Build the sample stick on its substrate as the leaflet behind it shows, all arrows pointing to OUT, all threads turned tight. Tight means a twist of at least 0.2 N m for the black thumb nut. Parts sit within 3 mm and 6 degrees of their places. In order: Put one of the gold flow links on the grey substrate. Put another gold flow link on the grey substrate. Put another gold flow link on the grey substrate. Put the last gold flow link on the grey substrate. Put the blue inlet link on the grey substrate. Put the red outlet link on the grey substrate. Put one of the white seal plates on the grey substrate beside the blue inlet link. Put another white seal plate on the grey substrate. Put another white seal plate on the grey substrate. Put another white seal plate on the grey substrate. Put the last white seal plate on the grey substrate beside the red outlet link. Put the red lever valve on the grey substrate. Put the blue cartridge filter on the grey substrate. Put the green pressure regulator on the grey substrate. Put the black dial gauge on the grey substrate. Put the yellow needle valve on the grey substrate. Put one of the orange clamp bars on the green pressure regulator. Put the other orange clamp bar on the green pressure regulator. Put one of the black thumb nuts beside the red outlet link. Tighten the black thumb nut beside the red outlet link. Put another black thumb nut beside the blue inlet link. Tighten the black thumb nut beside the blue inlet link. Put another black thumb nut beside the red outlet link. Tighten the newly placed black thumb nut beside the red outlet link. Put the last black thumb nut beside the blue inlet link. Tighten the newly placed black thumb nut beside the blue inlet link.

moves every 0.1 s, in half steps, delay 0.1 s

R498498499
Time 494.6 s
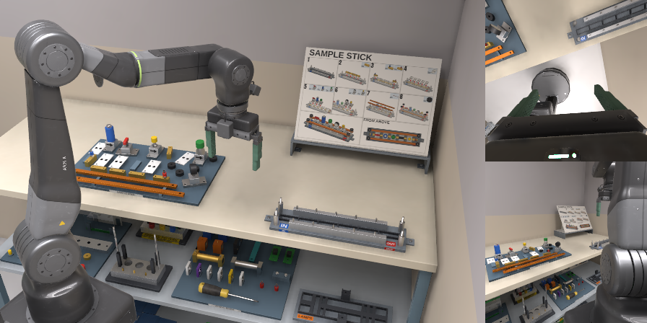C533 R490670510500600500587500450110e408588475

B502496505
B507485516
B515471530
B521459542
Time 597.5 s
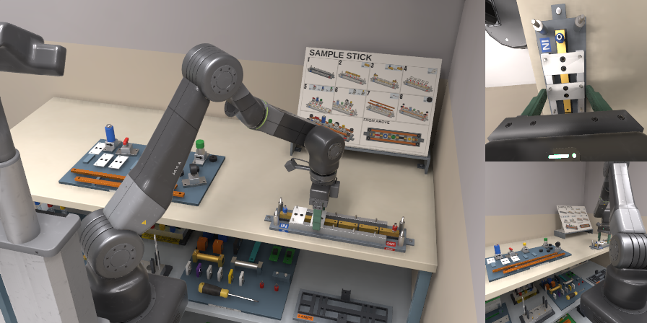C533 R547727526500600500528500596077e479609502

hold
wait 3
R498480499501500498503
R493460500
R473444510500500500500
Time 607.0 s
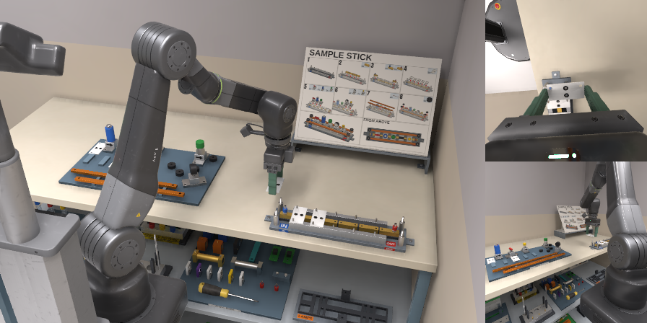C533 R524711539499600500528500596071e462599501

R615512445
R612518446
R600528450
R582538460
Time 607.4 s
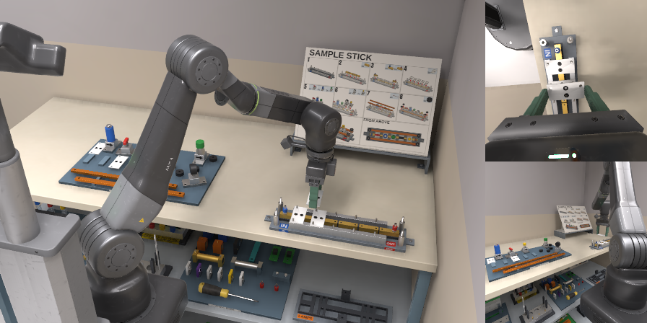C533 R550714527499600500528500596071e478608500

R550538474
R522534487
R505518496
hold
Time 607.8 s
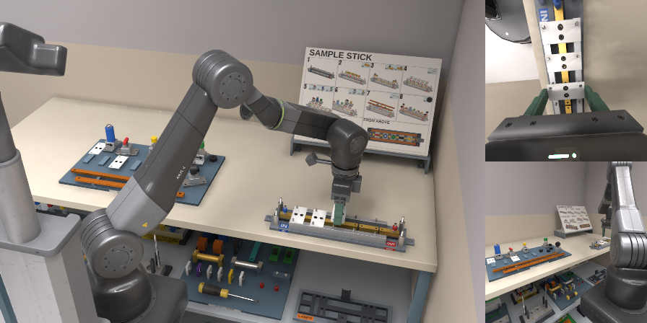C533 R560722522500600500527500596071e485613500

R498498499
hold
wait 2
R496498500
R493498500
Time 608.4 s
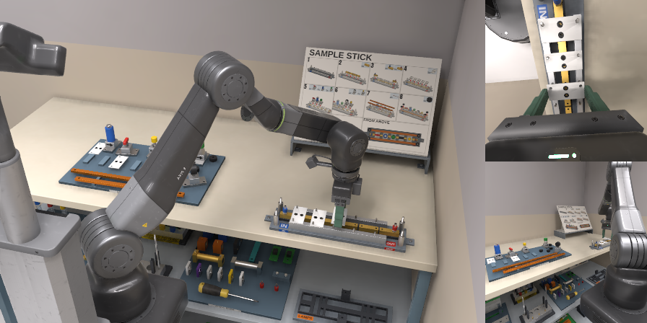C533 R560723522500600500528500596071e485613500

hold
hold
hold
R499506497
R501512498
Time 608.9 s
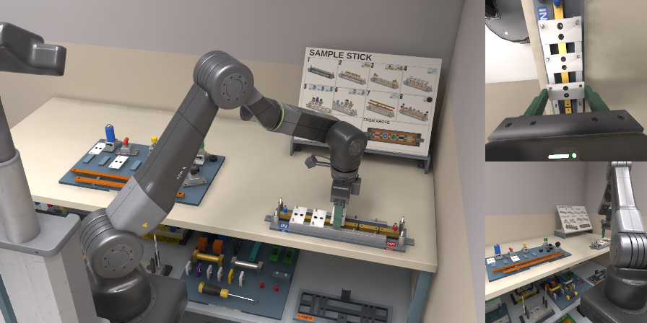C533 R559723522500600500528500596071e485613500

R500516500
R498516499
R497512498
R497506498
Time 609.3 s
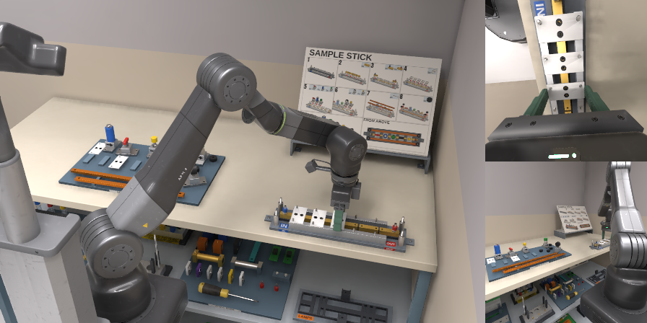C533 R560727522500600500528500596071e487615501

R498502499
hold
hold
R498500499500500500510
R498500499500500500506
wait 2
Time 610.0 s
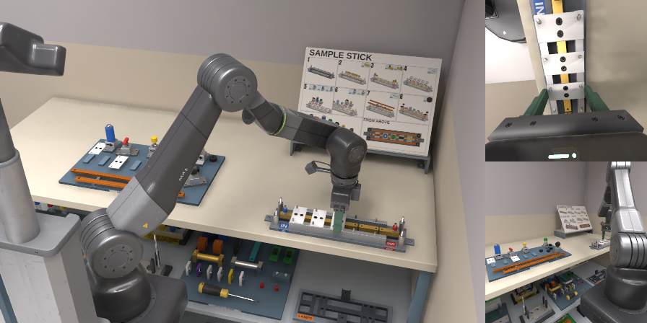C533 R560727522500600500527500596072e487615501

hold
hold
hold
hold
R492480502
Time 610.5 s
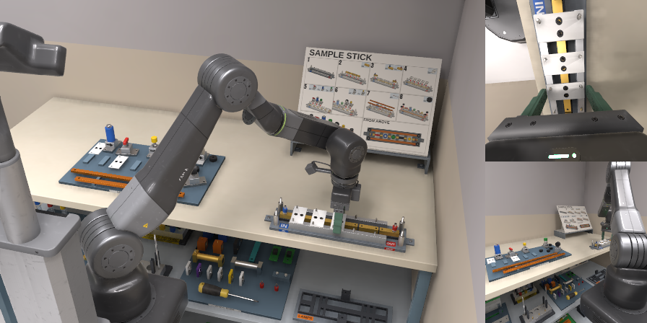C533 R560727522500600500527500596077e487615501

R483462506500502500500
R459450518500510500500
R432446532500518500467
R406454544500526500500
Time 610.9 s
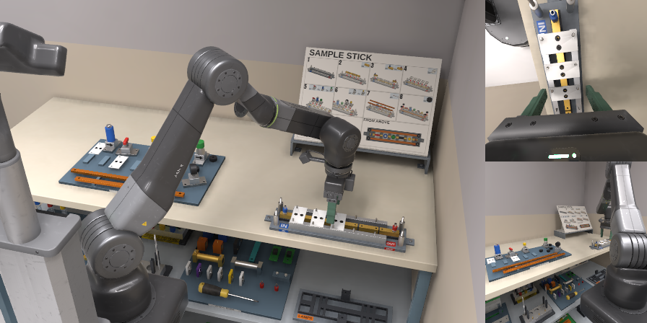C533 R554719526500600500533500595077e482611501

R390466551500530500500
R387476553500530500500
R384484554502530501500
R384490554502532501500
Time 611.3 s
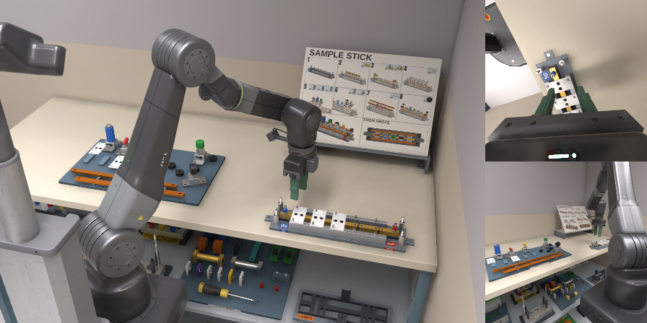C533 R527712539501600500555500583044e461599501

R383492556499532502500
R383494556499532502500
R383494556502532501500
R383494556502530501500
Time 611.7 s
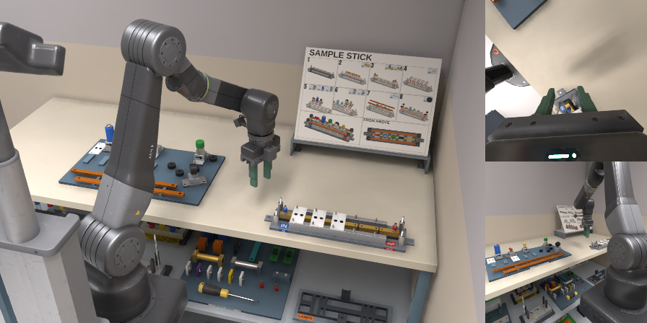C533 R501711551500600500574500567044e447595502

R383494556500530500500
R384492557500532500500
R384494557502532501500
R384494557502532501500
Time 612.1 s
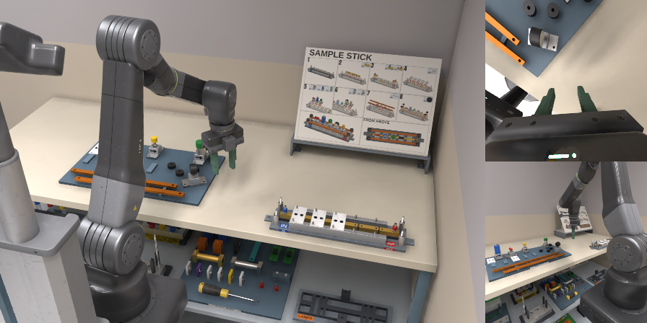C533 R479710563501600500586499550044e438593503

R384494557501532503500
R384494557501532503500
R384494557502532501500
R384494557502530501500
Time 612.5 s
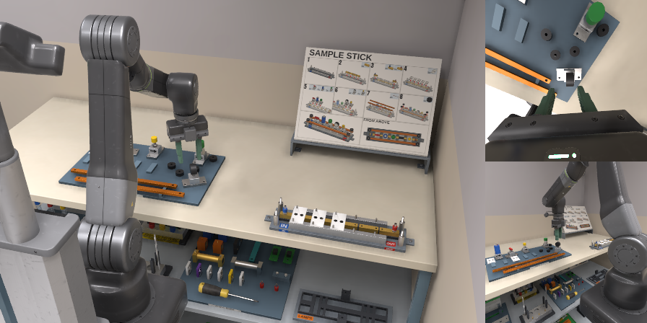C533 R450709577501600500597499525044e426594507

R384494557501530503500
R384496557499532502500
R386496558500532500500
R386502558502532501500
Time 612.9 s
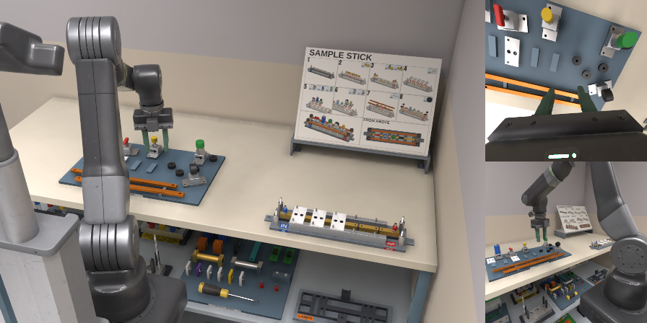C533 R424708590501600500600499501044e416597514

R387510556502532501500
R391524554502530501500
R400538550501526503500
R429552537501520503500
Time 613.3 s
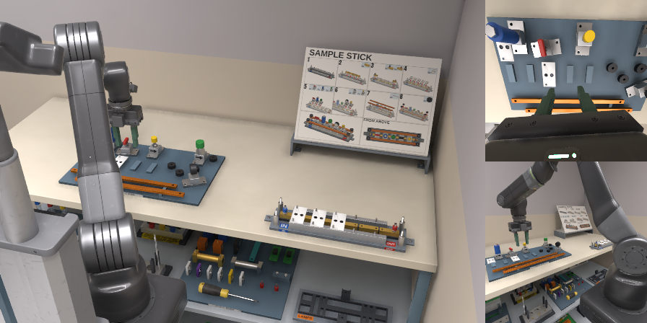C533 R403712600501600500598499481044e408602521

R460564520502512501500
R483558509
R497542501
R502522497
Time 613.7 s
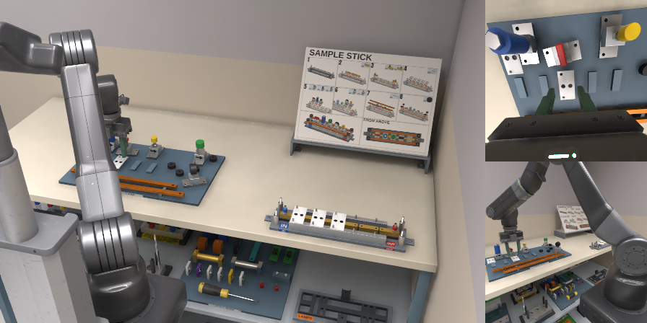C533 R395725605501600500596500473044e401610531

hold
hold
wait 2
R503498499
R505498499
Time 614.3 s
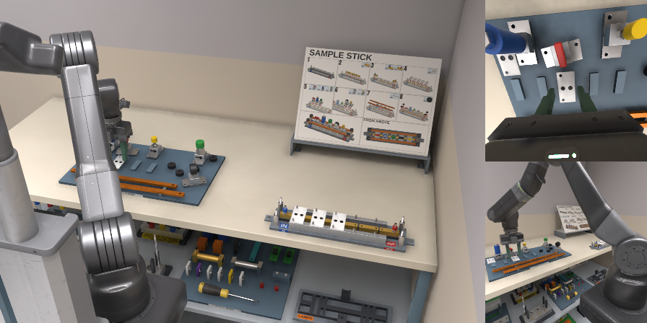C533 R395726604500600500596500474044e401610532

hold
hold
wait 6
R501504498
R501512498
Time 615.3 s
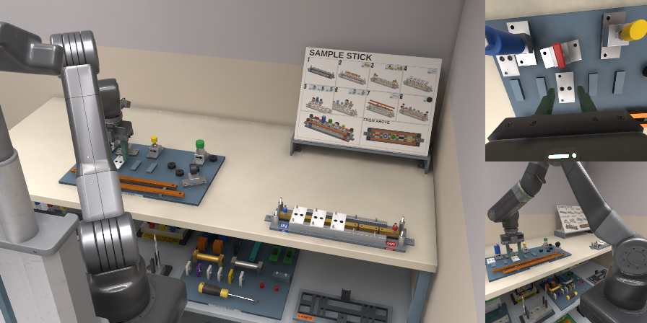C533 R395726605500600500596500474044e401610532

R501516498
R501514498
R501508498
hold
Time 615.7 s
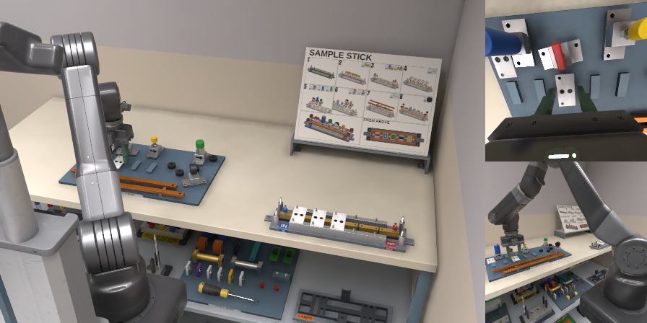C533 R395730605500600500596500474044e400612533

R502500497
R502500497500500500480
hold
hold
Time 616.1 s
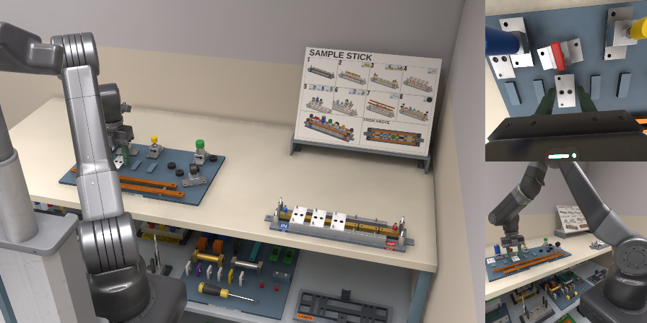C533 R395730605500600500596500474044e400612534

hold
hold
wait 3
R501480498
R502460497
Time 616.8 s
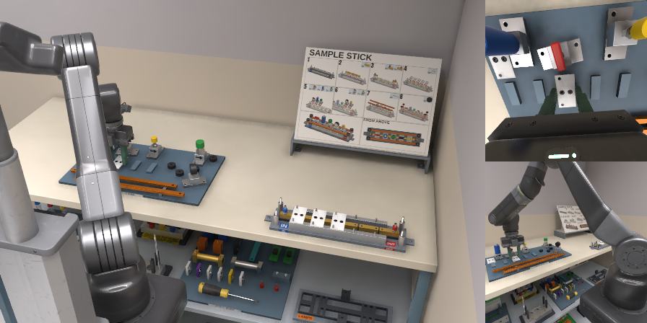C533 R395730605500600500596500474035e401611533

R515440490
R534430483
R563436468
R591448454
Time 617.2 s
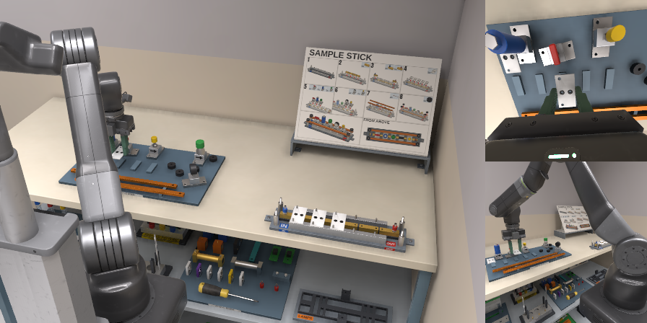C533 R399719603500600500596500474035e404606527

R608464448
R613476444
R616488443
R616492443
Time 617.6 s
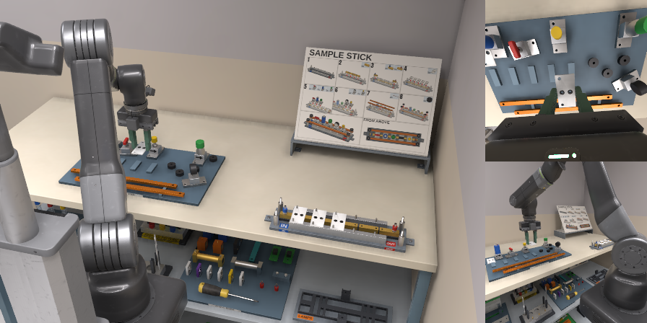C533 R424710591500600501596500474035e417597514

R616496443
R617496442
R616498443
R617498444
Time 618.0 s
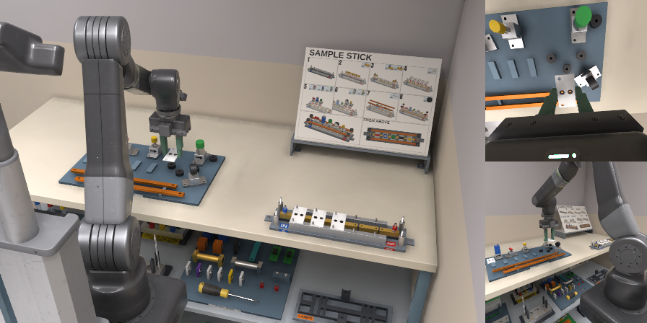C533 R446709580500600500596500474035e425594509

R617498444498502499500
R616496443
R616498443
R616498443
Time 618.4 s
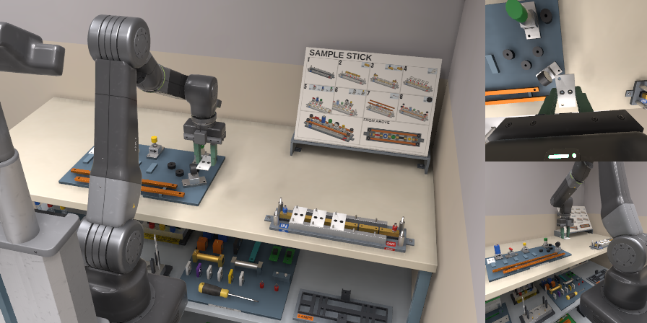C533 R472709567499600500596501473035e435593505

R617498444
R617496444
R617498444
R617498444
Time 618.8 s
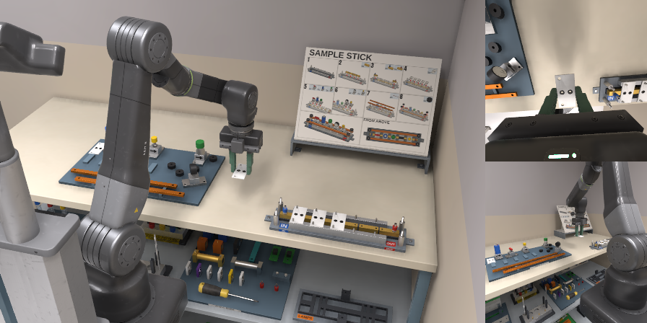C533 R501708553499600500596501473035e448595502

R617498444
R615498445
R615498445
R615498445
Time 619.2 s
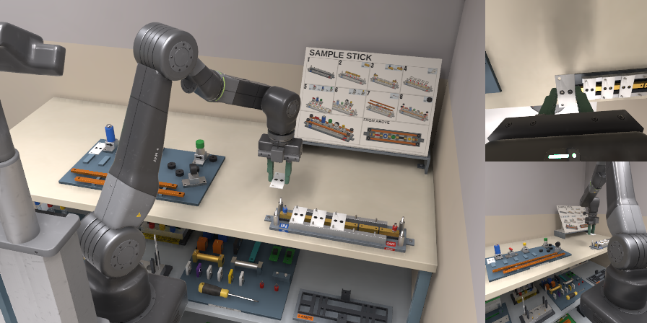C533 R526708541499600500596501473035e462599501

R615500445
R615504445
R613514444
R607524445
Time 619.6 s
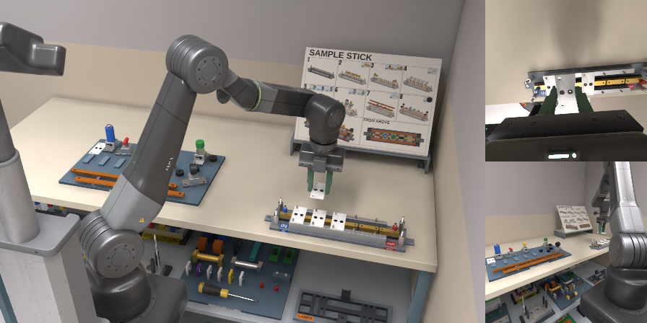C533 R549709530499600500596501473035e474605500

R593538453
R573548464
R543548479
R518538490
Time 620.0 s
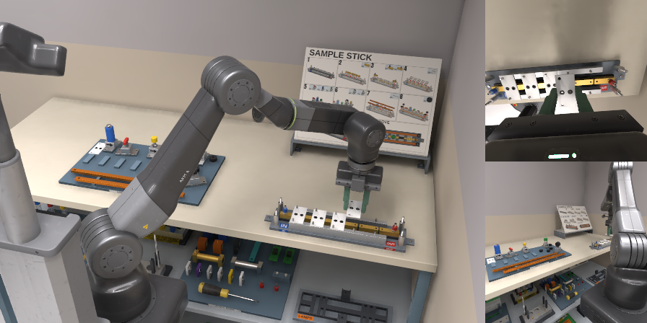C533 R570717520499600500596501473035e490617499

R502520497
hold
hold
hold
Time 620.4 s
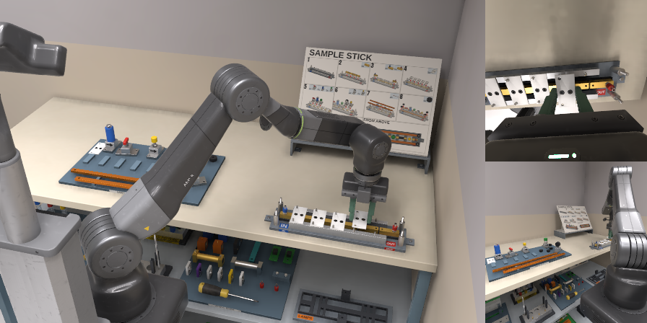C533 R573723519500600500596500473035e493620499

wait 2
R496498500
hold
R496498500
hold
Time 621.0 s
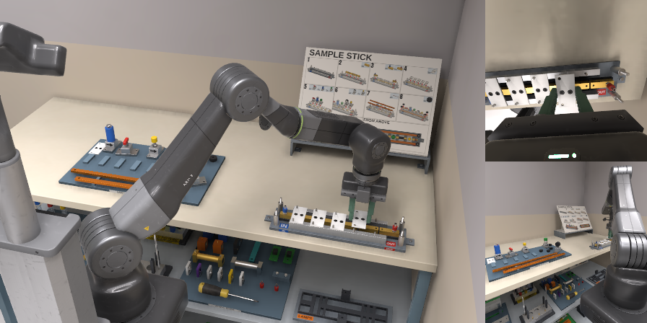C533 R573723519500600500596500473035e493620499

hold
R497506498
R497512498
R497516498
R498516499
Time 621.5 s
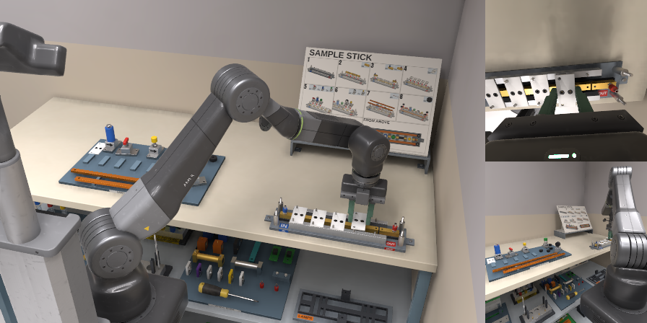C533 R572725519500600500596500473035e494620500

R498512499
R498506499
R497502498
hold
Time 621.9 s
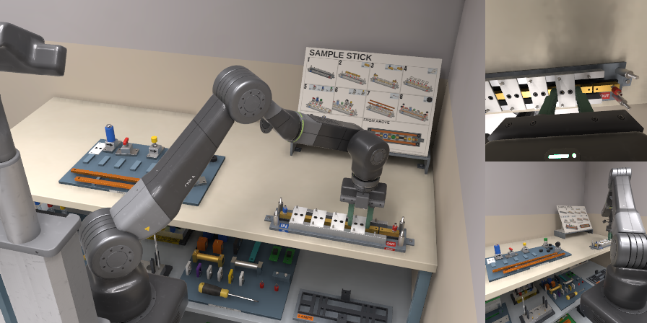C533 R572727519500600500596500473035e495621500

hold
hold
R498500499500500500510
R498500499500500500506
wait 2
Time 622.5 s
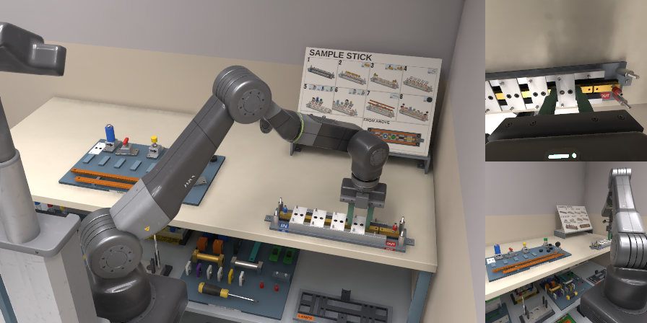C533 R572727519500600500596500473044e495621500

hold
hold
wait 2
R496480500
R492460502
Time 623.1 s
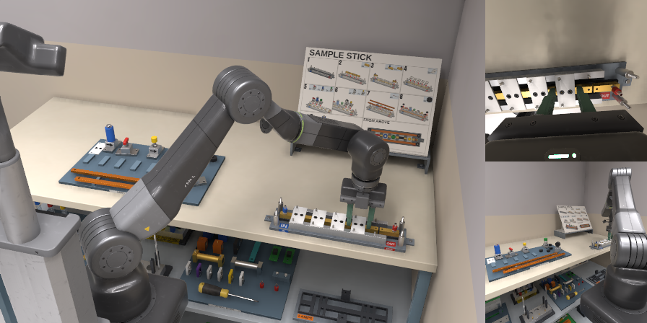C533 R572727519500600500596500473041e495621500

R473442514501506498500
R447434526500512500539
R419438542500518500500
R398454553500522500500
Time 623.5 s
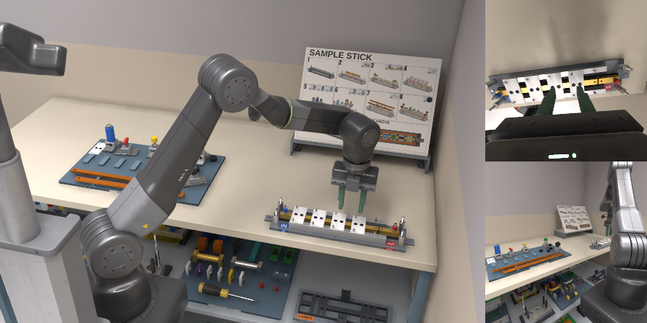C533 R564715523500600500594500467041e487614500

R388468559500524500500
R385478559500524500500
R383486558502524501500
R382492560502526501500
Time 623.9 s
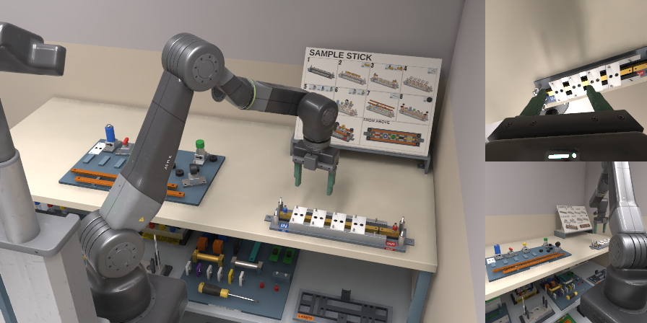C533 R540708537501600500587499450080e470603501

R384494561501526503500
R384492561499524502500
R384492561500524500500
R382494560502526501500
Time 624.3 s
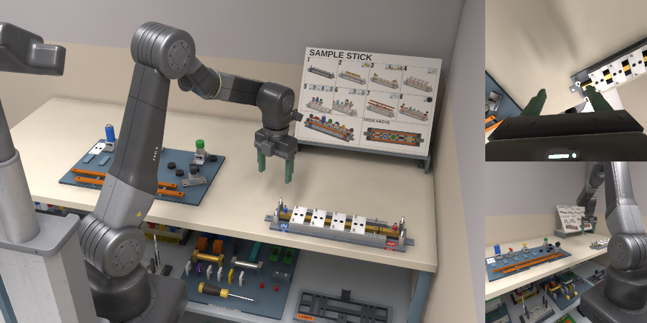C533 R511707552501600500574499432080e452597504

R382494560502526501500
R384492561502524501500
R384492561502524501500
R384494561499526502500
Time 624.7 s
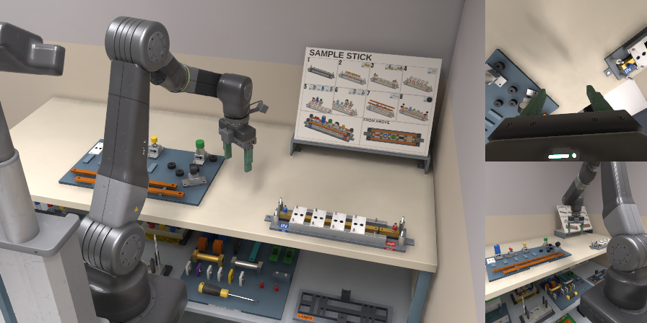C533 R486706566501600500559500419080e440594505

R384494561499526502500
R386494562502526501500
R384492561502526501500
R384494561502524501500
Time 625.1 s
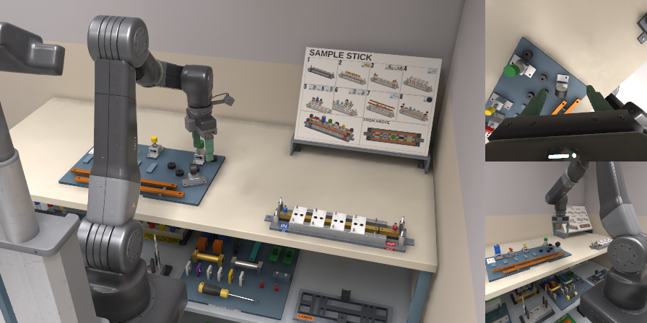C533 R460705580501600500542499409080e430595509

R385494564502524501500
R386494562501526503500
R386494562501526503500
R386494562502526501500
